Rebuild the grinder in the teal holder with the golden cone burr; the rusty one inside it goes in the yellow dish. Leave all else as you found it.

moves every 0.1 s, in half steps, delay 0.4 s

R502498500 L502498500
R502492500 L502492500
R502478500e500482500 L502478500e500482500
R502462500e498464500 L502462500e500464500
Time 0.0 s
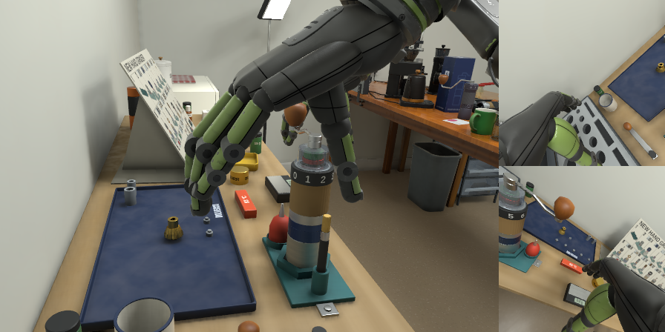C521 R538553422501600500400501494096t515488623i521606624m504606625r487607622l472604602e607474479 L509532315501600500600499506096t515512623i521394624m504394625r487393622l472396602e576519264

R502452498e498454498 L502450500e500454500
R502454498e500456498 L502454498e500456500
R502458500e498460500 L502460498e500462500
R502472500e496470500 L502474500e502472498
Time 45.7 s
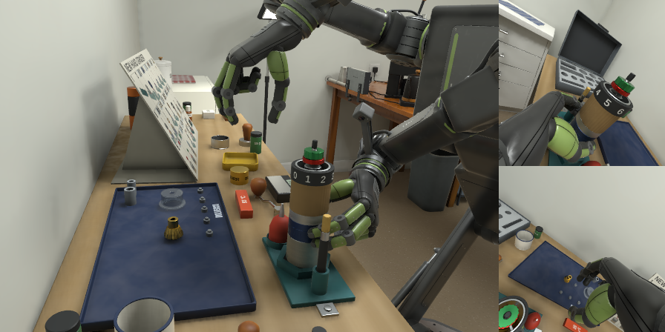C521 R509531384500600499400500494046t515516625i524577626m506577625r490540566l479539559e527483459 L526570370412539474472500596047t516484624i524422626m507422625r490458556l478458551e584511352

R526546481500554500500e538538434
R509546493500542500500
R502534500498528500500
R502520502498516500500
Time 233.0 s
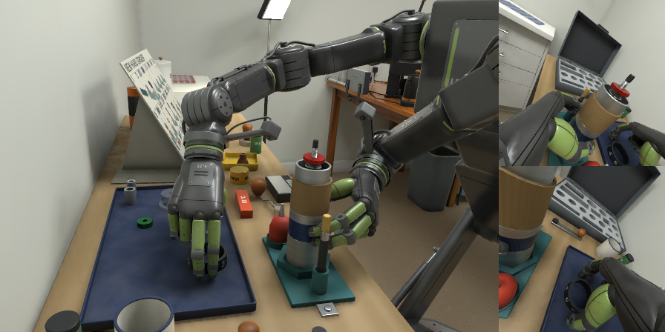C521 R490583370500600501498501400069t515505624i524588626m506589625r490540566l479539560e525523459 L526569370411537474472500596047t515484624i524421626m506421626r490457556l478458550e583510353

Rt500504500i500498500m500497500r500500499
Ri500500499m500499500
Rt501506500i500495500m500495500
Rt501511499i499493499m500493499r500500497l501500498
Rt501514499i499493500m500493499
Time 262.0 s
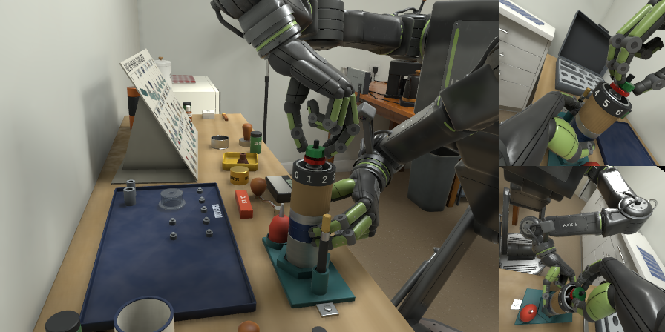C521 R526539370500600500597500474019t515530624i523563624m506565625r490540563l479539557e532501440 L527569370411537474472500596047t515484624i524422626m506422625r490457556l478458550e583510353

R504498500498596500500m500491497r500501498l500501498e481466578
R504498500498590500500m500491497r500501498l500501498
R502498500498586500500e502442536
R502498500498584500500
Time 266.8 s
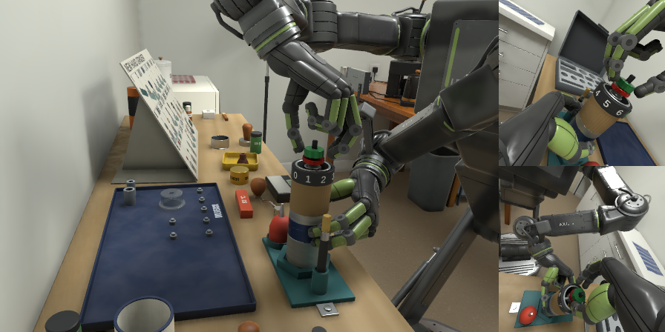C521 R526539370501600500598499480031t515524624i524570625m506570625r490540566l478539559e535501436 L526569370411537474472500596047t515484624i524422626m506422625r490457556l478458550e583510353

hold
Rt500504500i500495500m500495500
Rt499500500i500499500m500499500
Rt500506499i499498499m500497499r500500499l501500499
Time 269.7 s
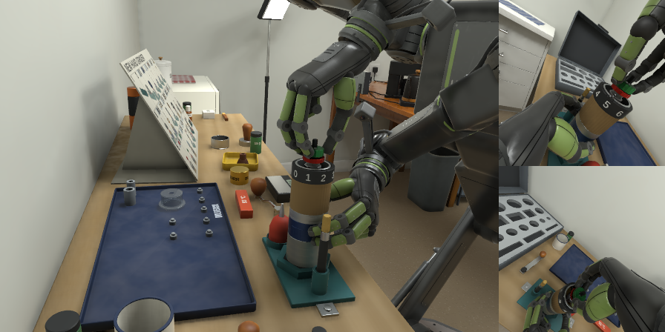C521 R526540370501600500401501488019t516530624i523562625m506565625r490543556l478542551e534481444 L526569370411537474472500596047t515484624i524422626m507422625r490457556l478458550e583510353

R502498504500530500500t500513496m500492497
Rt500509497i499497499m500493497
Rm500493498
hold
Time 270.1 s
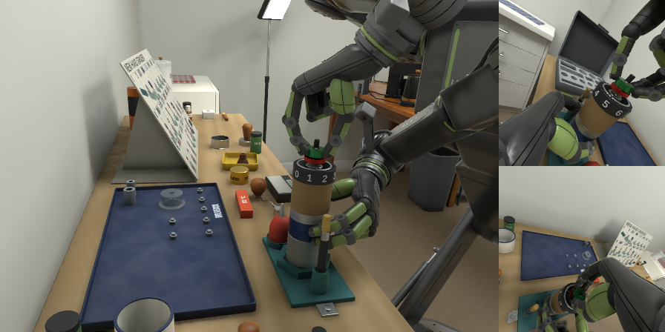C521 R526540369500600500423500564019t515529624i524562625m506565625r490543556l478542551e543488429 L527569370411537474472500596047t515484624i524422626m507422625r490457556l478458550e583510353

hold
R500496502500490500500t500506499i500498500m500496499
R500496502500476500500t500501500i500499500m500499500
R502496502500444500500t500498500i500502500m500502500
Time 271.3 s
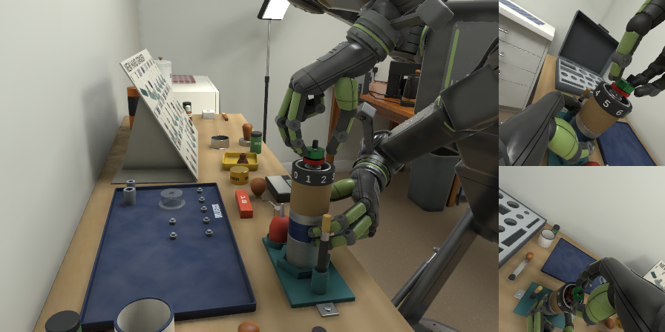C521 R526540369500600501407500463028t515525624i524566625m506570626r490543556l478542551e530483450 L526569370411537474472500596047t515484624i524422626m507422625r490457556l478458550e584510353

R502500502500408498500t500499500r500499506
R500498502500412500500i500501500r500500505l500499503
R500500502502414500500r500500504l500500502
R502500500502412500500l500500502
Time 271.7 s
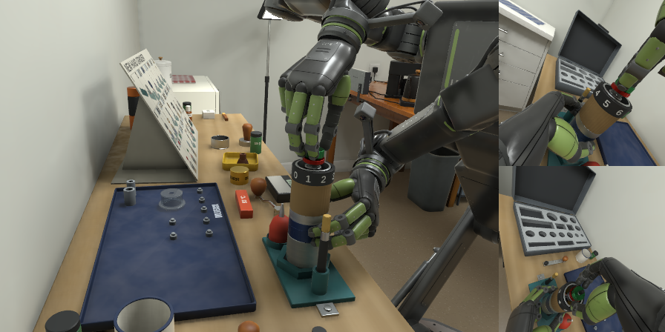C521 R527540370500600501451501413030t515525624i524569625m506570626r490541559l479539554e522489466 L526569370411537474472500596047t515484624i524422626m507422625r490457556l478458550e584510353

R502500500500410500500r500500502
R502498502500408500500l500500502
R502498502502402500500 Lt504468492i498516496m499515496
R502498502502396500500
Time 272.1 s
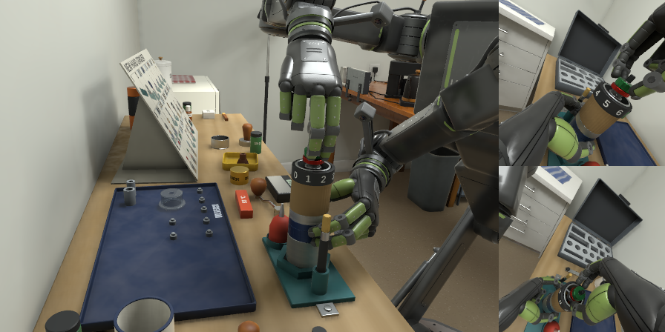C521 R526540370500600501521501402031t515524624i524570625m506570626r490540565l478539558e521498468 L526569370411537474472500596047t515484624i524422626m507422625r490457556l478458550e584510353

R504500502500402500500
R504498502500414500500
R502498502502426500500e565470401
R502496502500454502500
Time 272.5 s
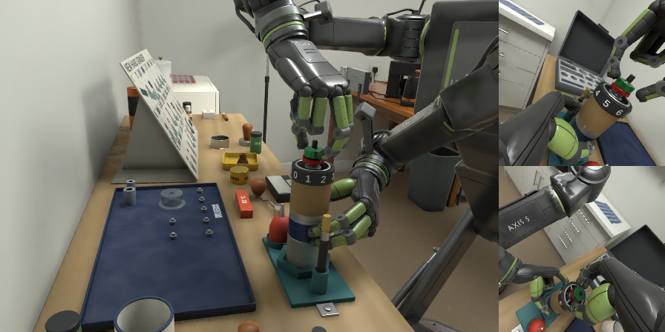C521 R526540370500600501575500434031t515524624i524570625m506570626r490540566l478539559e524504453 L526569370411537474472500596047t515484624i524422625m506421625r490457556l478458550e583510353

hold
R501500506500498502500
hold
Rt500504500i500496500m500494499
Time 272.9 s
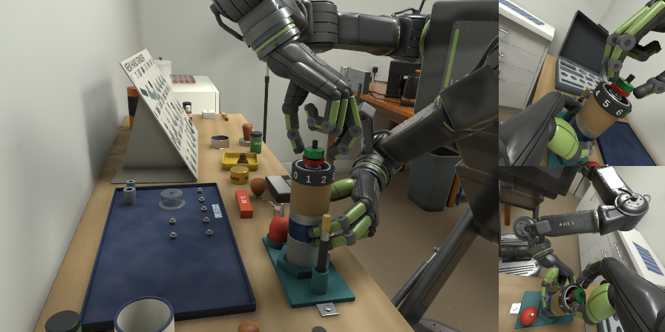C521 R526539370501600500598499480031t515524624i524570625m506570626r490540566l478539559e535500436 L526569370411537474472500596047t515484624i524422625m506422625r490457556l478458550e583510353

hold
Ri500496500m500494499
Rt499500500i500496500m500497500 Lt502469492i499516497
Rt500502500i500499500m500499500
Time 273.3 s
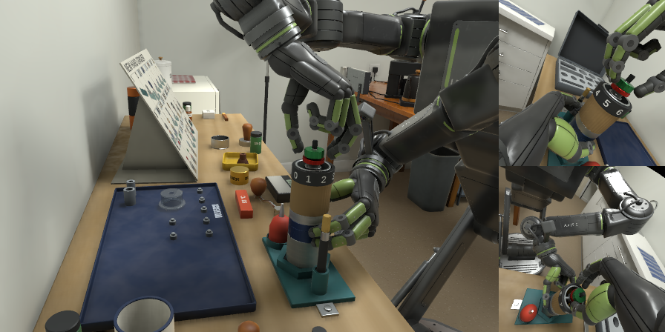C521 R526540370500600500598500481029t515525624i524569625m506568626r490540566l478539559e535501436 L526569370411537474472500596047t515484624i524422625m506422625r490457556l478458550e583510353

Rt500509498i500498499m500497499r500500498l501500499
Rt501515496i499496498m500494497r500500497l501501497
Rt501516496i499495499m499492497r500500497
R502498502500506500500t501515496i499495499m499490496r500500497l501500497
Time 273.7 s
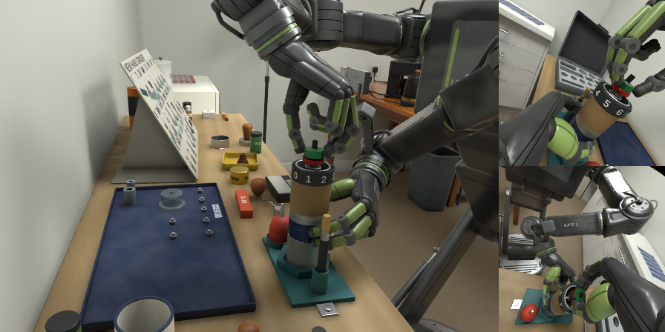C521 R526540370500600500598500481023t515526624i524564625m506564625r490540566l478539559e535500436 L526569370411537474472500596047t515484624i524422625m506422625r490457556l478458550e583510353

R502498502500532500500r500500497l500500498
R504498502500560500500t500512497m500491497r500500497l500500498
R502498504498576500500t500509498i500498500m500492498r500500497l500500498
R502498502498590502500l500501498e455504599
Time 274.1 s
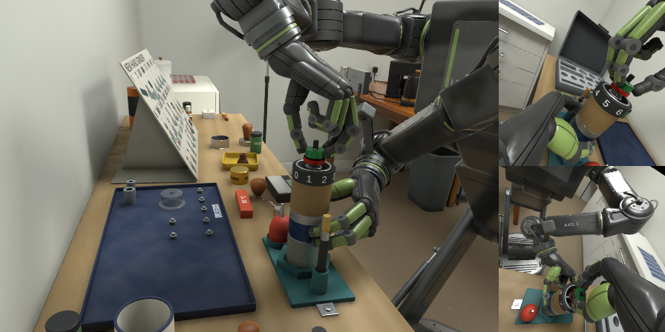C521 R526540370500600500598500480019t516530624i523562624m506565625r490540562l479540556e534501436 L526569370411537474472500596047t515484624i524422625m506422625r490457556l478458550e583510353

R502498500498602502500t500511497i500497499m500492497r500501497l500501498
R504498500498600500500t500512496m500491496l500501498e478468581
R502498500498592500500t500514496i499496499m500490496
R502498500498586500500t500515496i499496499r499501499l500501499e498448540
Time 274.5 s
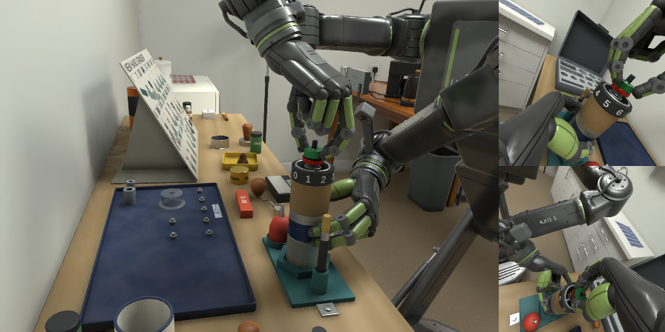C521 R526540370499600501574501432019t516529624i523562625m506565626r490540559l479540553e524503455 L526569370411537474472500596047t515484624i524422625m506422625r490457556l478458550e583510353

R502498500498584500500m499490496
R500498500498582500500t500512497i499497499m499491497r500502499
R502498500500584500500t500514496i499496499m499490496e511464487
R502498500500586500500t499509497i500498499m500492497e509488469
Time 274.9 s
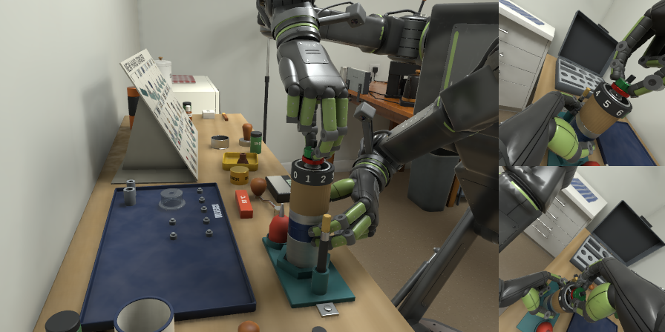C521 R526540370500600500513501401019t516530624i523562625m507565625r490541557l478541551e521495468 L526569370411537474472500596047t515484624i524422625m506422625r490457556l478458550e584510353

R502498498498590500500
R502498498498598500500
R502498500500606500500
R502498500500610500500t500511497i499497499e542480412
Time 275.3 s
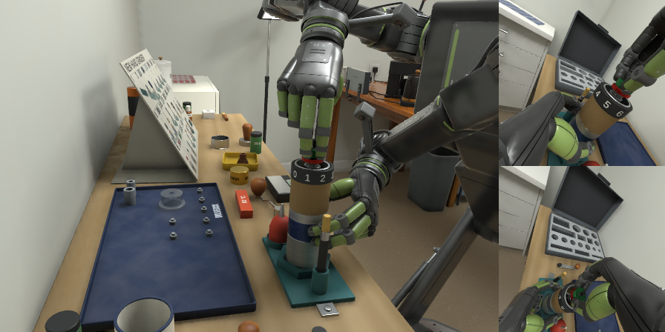C521 R526540370500600501454501411019t516530624i523562625m506565625r490543556l478542551e523487467 L526569370411537474472500596047t515484624i524422625m506422625r490457556l478458550e583510353

R500498500498610500500t500510498i499498500
R500498502498610502500
R502496502500610500500e548532411
R502498502500610500500
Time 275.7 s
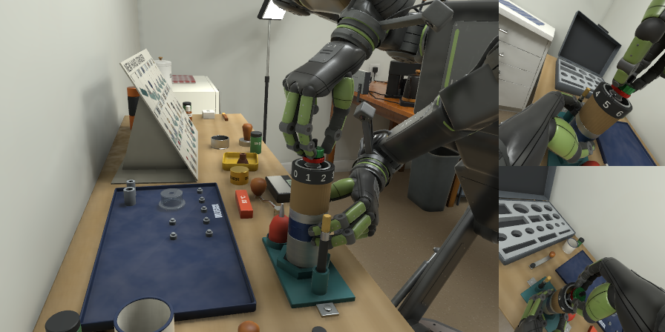C521 R526540370501600500405501468019t515529624i524562624m507565625r490543556l478542551e529483451 L526569370411537474472500596047t515484624i524422625m506422625r490457556l478458550e583510353

R502498504500592500500t500511497
R502498504500550500500t500513497i500496499m499491497
Rt500512497i500497499
R500498504t500510497i500498499m500492497
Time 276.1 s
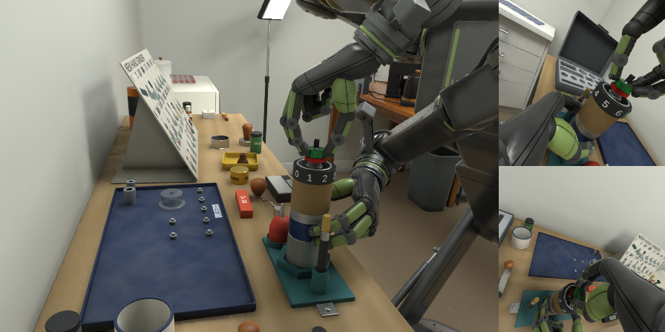C521 R526540369500600500412500548020t515529624i523562625m507565625r490543556l478542551e540488433 L527569370411537474472500596047t515484624i524422625m506422625r490457556l478458550e583510353

hold
R500498502500496500500t500506498m500495498
R500496502500488500500t500501500i500499500m499499500
R502496502500470500500t500499500i500502500m499502500
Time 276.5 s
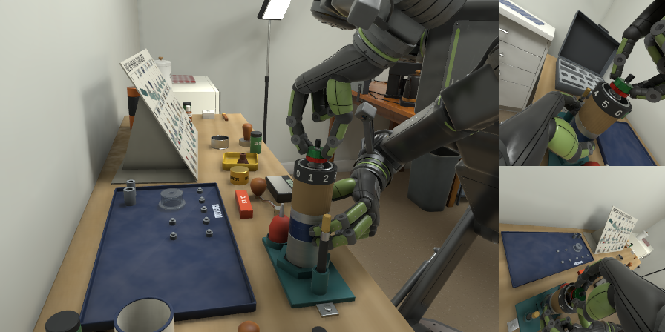C521 R526540369500600500425500566019t516529624i524562625m506565626r490543556l478542551e543490429 L527569370411537474472500596047t515484624i524422625m506422625r490457556l478458550e583510353

R502496502500438500500t499497500i500504500m500504500e470478541
R502496502500412500500t499496500i500505500m500505500
R502496504500402500500
R502496502500400500500i500502500r500499501l500499501
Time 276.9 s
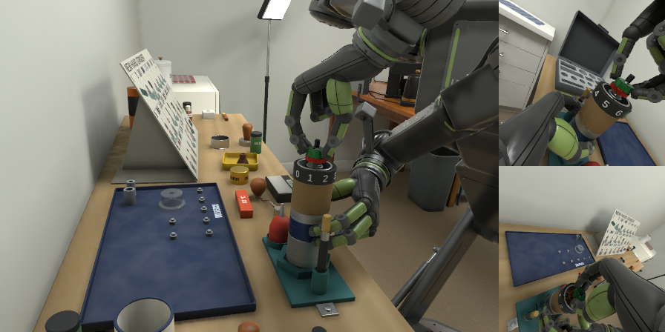C521 R526540369500600500418500557022t516528624i524563625m506566626r490543556l478542551e541489431 L527569370411537474472500596047t515484624i524422625m506422625r490457556l478458550e583510353

R502498502500400500500i500502501r500499502l500500503e458496580
R504500502500400500500r500498506l500499503
R502498502500400500500r500499504l501498506
R502498504502400500500i500501500r500497504
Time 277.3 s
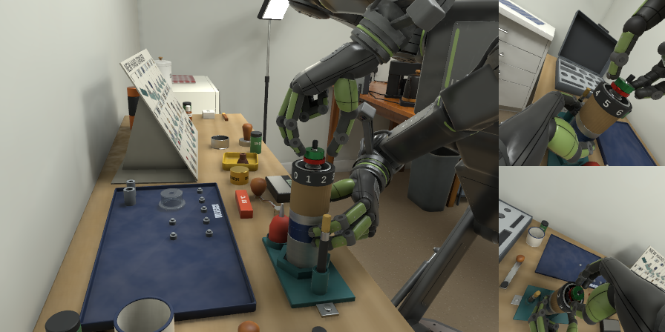C521 R526540369500600500400500491030t515524624i524568625m506570626r490543556l478541551e531485446 L526569370411537474472500596047t515484624i524422625m506422625r490457556l478458550e583510353

R502498504502402500500r500498503l500500503e476530561
R502500502500406500500r500499503l500500502
R500498500500410498500
R500500502500412498500
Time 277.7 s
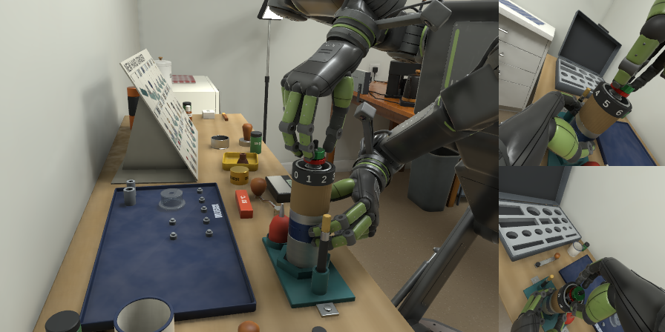C521 R527540370500600501441501420031t515524624i524570626m506570626r490539562l479539558e524488462 L526569370411537474472500596047t515484624i524422625m506422625r490457556l478458550e584510353

R502500502500412500500r500501501
R502500502500412500500
R502498500502408500500r500501501
R502498502502404500500
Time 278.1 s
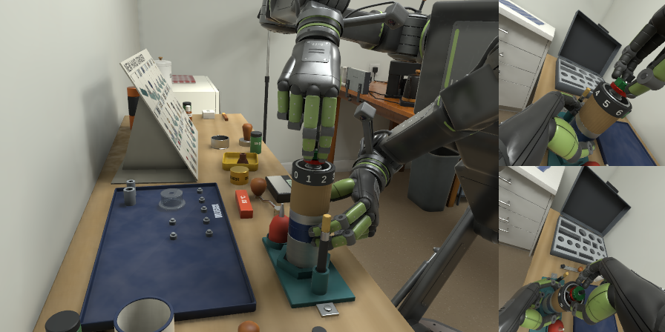C521 R526540370500600501495501400032t515524624i524570626m506570626r490539564l478539559e521496469 L526569370411537474472500596047t515484624i524422625m506422625r490457556l478458550e584510353

R504498502500400500500
R502498502500400500500
R504498502500424500500
R504498502500464500500
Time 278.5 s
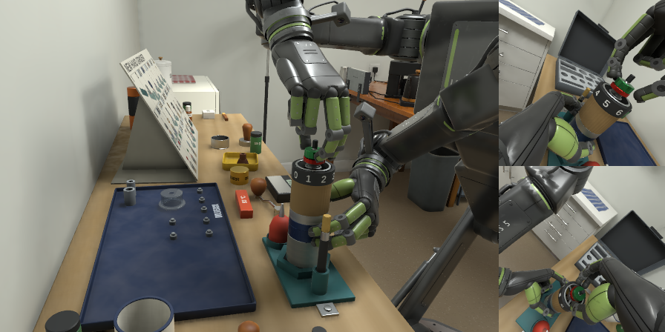C521 R526540370500600501559501419032t515524624i524570626m506570626r491540566l478539559e522504460 L526569370411537474472500596047t515484624i524422625m506422625r490457556l478458550e583510353

hold
hold
hold
hold
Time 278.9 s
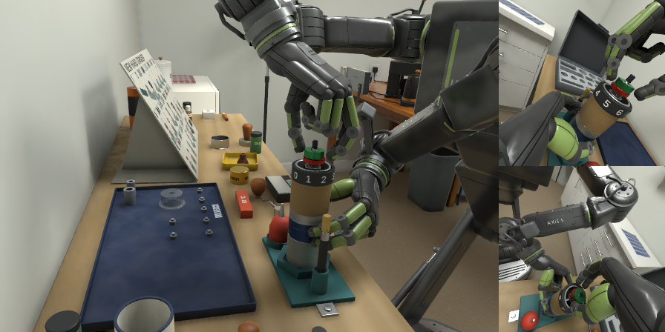C521 R526540370501600500591499460032t515524624i524570626m506570626r491540566l478539559e529504444 L526569370411537474472500596047t515484624i524422625m506422625r490457556l478458550e583510353

R502498500
R500498500
hold
hold
Rt500501500i500498500m500498499
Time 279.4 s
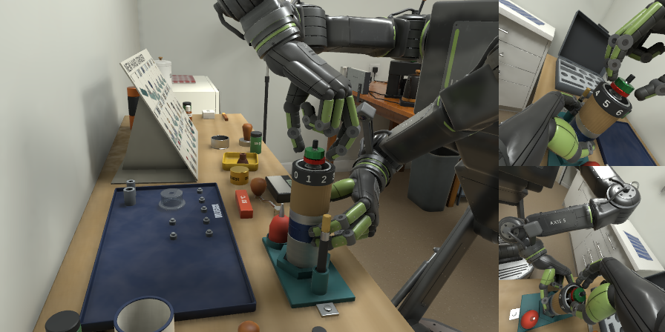C521 R526540370501600500591500460032t515524624i524570626m506570626r491540566l478539559e529504444 L526569370411537474472500596047t515484624i524422625m506422625r490457556l478458550e583510353

Rt500511500i500489500m500489499
Rt500510498i499495499m500495498r500500499
Rt500504500i500495500m500496500r499500500
Rt500510497i499494498m500495498
Rt502523492i498487496m500487495r500500498l501500498
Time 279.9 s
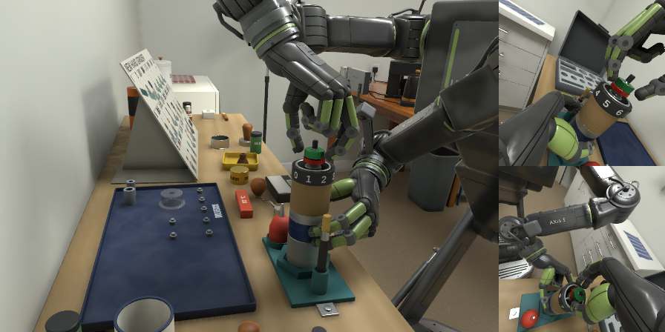C521 R526540370500600500591500460029t515525624i524569626m506569625r491540566l478539559e529504444 L526569370411537474472500596047t515484624i524422625m506422625r490457556l478458550e583510353

Rt504536484i497482493m499482492r500500497
R504498500500524502500t503532486i497484494m499484493r500500497l501500497
R504498500500564502500t502525491i498488496m500487495r500500497e466508568
R502498502498590502500r500500497l501500498
